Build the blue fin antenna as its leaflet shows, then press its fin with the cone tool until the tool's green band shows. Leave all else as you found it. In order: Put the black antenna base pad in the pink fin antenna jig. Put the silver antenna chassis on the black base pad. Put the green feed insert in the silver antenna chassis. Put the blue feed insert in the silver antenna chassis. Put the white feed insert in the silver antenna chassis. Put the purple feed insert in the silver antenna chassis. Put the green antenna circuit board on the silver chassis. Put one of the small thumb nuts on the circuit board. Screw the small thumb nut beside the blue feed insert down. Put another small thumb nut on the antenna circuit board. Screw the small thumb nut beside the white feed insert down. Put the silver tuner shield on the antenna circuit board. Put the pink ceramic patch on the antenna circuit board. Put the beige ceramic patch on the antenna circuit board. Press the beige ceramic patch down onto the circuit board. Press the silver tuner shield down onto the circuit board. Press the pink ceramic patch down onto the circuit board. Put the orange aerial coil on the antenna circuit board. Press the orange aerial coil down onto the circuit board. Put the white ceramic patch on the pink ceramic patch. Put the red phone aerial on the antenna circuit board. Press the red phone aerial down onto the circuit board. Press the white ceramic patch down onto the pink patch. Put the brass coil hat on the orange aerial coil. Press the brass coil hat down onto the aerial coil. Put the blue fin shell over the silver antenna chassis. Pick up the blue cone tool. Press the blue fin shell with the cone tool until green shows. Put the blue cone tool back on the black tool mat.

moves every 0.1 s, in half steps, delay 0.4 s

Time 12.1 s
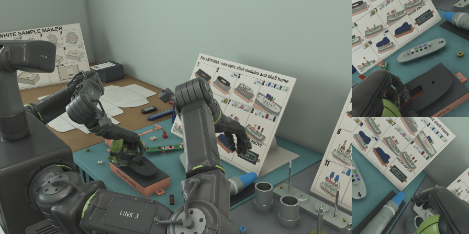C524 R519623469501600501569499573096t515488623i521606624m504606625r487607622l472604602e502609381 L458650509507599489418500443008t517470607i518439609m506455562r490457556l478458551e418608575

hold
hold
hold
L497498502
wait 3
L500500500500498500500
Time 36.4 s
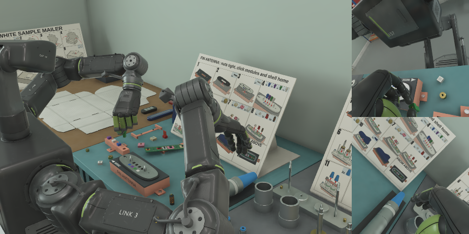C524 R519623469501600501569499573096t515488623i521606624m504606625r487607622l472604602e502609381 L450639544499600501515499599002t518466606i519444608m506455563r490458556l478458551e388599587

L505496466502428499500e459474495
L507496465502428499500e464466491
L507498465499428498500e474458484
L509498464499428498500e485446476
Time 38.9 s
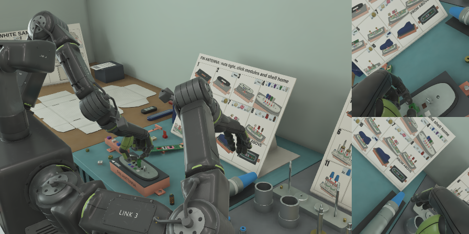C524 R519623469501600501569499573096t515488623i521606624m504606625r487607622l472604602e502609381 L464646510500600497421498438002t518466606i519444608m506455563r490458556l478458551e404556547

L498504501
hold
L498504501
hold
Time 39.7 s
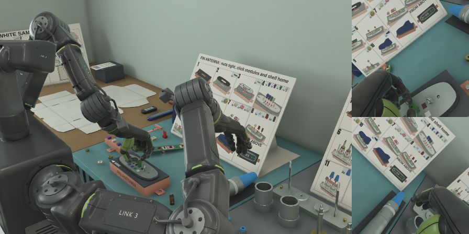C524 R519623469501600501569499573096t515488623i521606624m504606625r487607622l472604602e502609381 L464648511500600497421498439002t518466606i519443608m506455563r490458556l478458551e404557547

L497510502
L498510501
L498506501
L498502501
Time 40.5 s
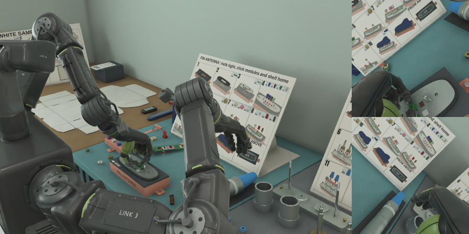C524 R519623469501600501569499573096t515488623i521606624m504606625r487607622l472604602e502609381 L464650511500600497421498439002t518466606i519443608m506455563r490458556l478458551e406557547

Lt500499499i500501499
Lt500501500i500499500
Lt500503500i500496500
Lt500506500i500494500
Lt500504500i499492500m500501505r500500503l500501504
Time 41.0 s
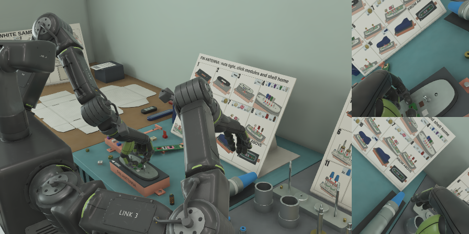C524 R519623469501600501569499573096t515488623i521606624m504606625r487607622l472604602e502609381 L464650511500600497421498439002t518466606i519443608m506455563r490458556l478458551e406557547

Li499495500m500502507r500501504l500501503
Lm500501508r500502507l501502506
L498496501m500500506r500501504l501501503
L498476501m500500505r500499504
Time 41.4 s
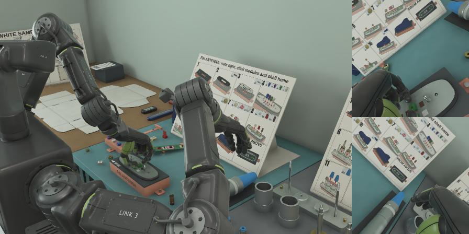C524 R519623469501600501569499573096t515488623i521606624m504606625r487607622l472604602e502609381 L464650511500600497421498439009t518471606i519438608m506455563r490458557l478459551e406557547

L498456501r500500502l500500502
L497446500r500500502
L497448500
L498468501r500500501l501500502
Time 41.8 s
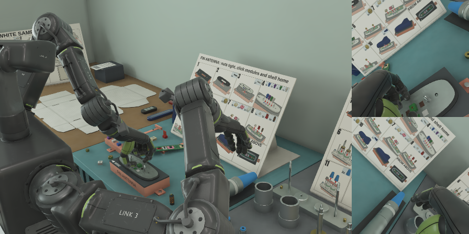C524 R519623469501600501569499573096t515488623i521606624m504606625r487607622l472604602e502609381 L464648511500600497421498439010t518471606i518435608m506456572r490459563l478460556e405557547

L498488501r500501501
hold
Lr500501501
L498500501 B499500500
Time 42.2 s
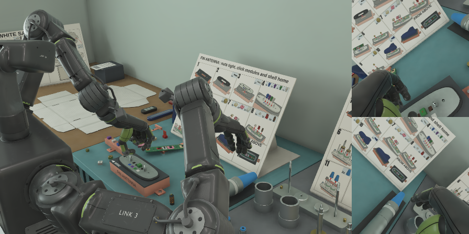C524 R519623469501600501569499573096t515488623i521606624m504606625r487607622l472604602e502609381 L463639511500600497421498439010t518471606i518435608m506457574r490459565l478461558e399555549

B490500500
B475500500
B462499500
B457499500
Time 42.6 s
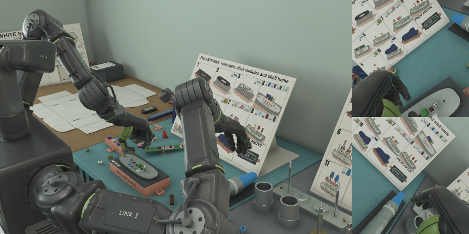C524 R519623469501600501569499573096t515488623i521606624m504606625r487607622l472604602e502609381 L464639511500600497421498439010t518471606i518435608m506457574r490460566l479461560e399555549

B462500500
B476500500
hold
hold
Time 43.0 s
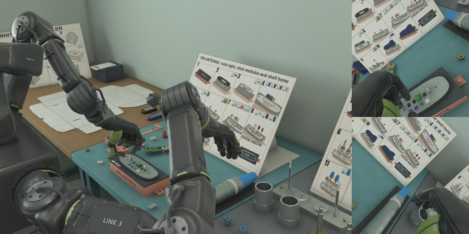C524 R507623460501600501569499573096t515488623i521606624m504606625r487607622l472604602e491609372 L452638502500600497421498439010t518471606i518435608m506457574r490460566l479461560e388555540

hold
hold
hold
hold
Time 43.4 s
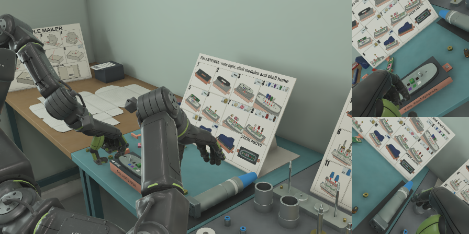C524 R503623457501600501569499573096t515488623i521606624m504606625r487607622l472604602e486609369 L448639499500600497421498439010t518471606i518435608m506457574r490460566l479461560e383555537

hold
hold
L498502524t499503500i499497499
L493504547
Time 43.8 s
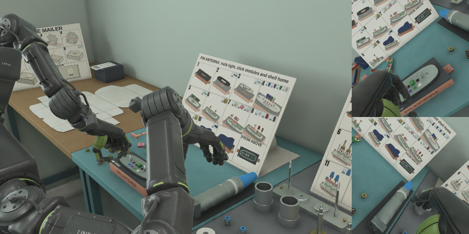C524 R503623457501600501569499573096t515488623i521606624m504606625r487607622l472604602e486609369 L447639499500600497421498439010t518471606i518435608m506457574r490460566l479461560e383555537

L490506574502500499500
L488506593
L488508603502500499500e442530562
L488510605502502499500e436534559
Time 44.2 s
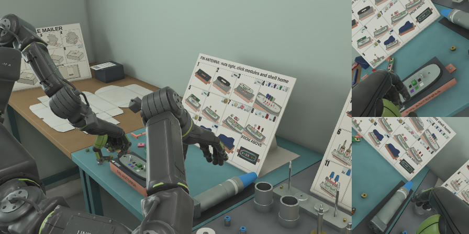C524 R503623457501600501569499573096t515488623i521606624m504606625r487607622l472604602e486609369 L447639504500600497421498439013t517473606i517433608m506457574r490460566l479461560e381556540

L488508605502502496500e435542560
L487508608e436564569
L487512608503500498500e439582572
L488520605e443586561
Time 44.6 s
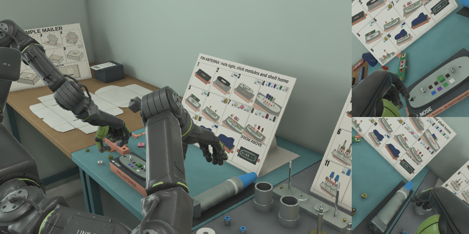C524 R503623457501600501569499573096t515488623i521606624m504606625r487607622l472604602e486609369 L445641525500600498421499439015t517474606i517432607m506457574r490460566l479461560e369563554

L490528591503500498500e453580547
L490538574e465566533
L493540545e483544520
L497538517e498532514
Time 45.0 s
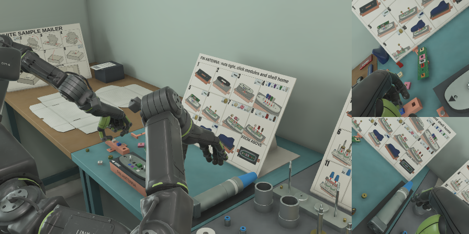C524 R503623457501600501569499573096t515488623i521606624m504606625r487607622l472604602e486609369 L442645548502600499420501440015t517474606i517432607m506457574r490460566l479461560e355579568

L500522503e501518509
Le501508504
hold
hold
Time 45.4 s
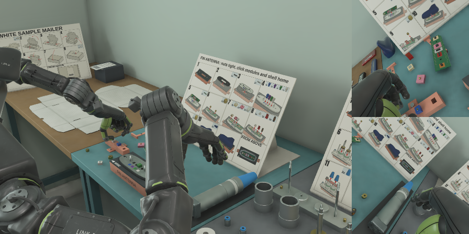C524 R503623457501600501569499573096t515488623i521606624m504606625r487607622l472604602e486609369 L441653559503600500420502440015t517474606i517432607m506457574r490460566l479461560e351590574

hold
hold
L502498499
hold
hold
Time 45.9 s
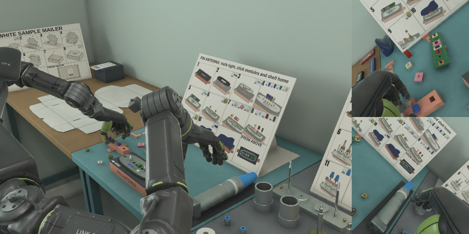C524 R503623457501600501569499573096t515488623i521606624m504606625r487607622l472604602e486609369 L441654559503600500420502440015t517474606i517432607m506457574r490460566l479461560e351591574

hold
L499510498498502501500
L498520497498504504500
L499514498
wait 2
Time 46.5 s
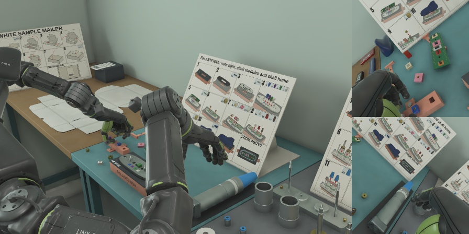C524 R503623457501600501569499573096t515488623i521606624m504606625r487607622l472604602e486609369 L441654559503600500420502440015t517474606i517432607m506457574r490460566l479461560e352591574

hold
Lt500495500i500505500
hold
hold
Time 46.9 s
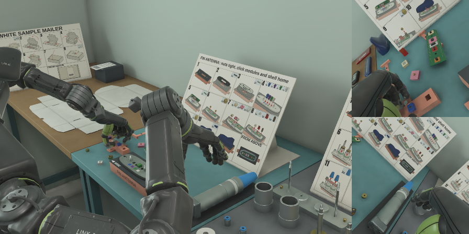C524 R503623457501600501569499573096t515488623i521606624m504606625r487607622l472604602e486609369 L441657558501600500419500441015t517474606i517432607m506457574r490460566l479461560e352592574

Li501505500
Li500505500
Lt500503500
Lt500504500i500505500
Li500505500
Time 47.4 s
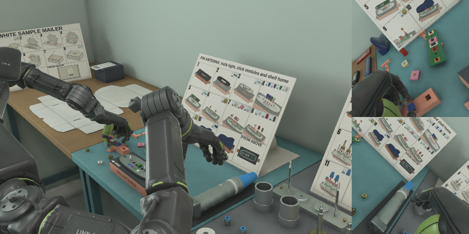C524 R503623457501600501569499573096t515488623i521606624m504606625r487607622l472604602e486609369 L441657558501600500419500441007t517469606i518437608m506457574r490460566l479461560e352592574

Li500505500
Li500505500
Lt500498500i500502499r500500499
L497500500t501495498i501503497m500500497r500500497l500500497
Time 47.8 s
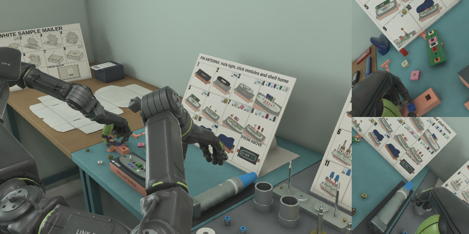C524 R503623457501600501569499573096t515488623i521606624m504606625r487607622l472604602e486609369 L441657558501600500419500441007t517472606i518443608m506457574r490460566l479461560e352592574

Li501503497
Lt501495499i501505498m500500497r500500497l501500497
Li501505498m500500497r500500497l501499498
Lm500500497l501499498
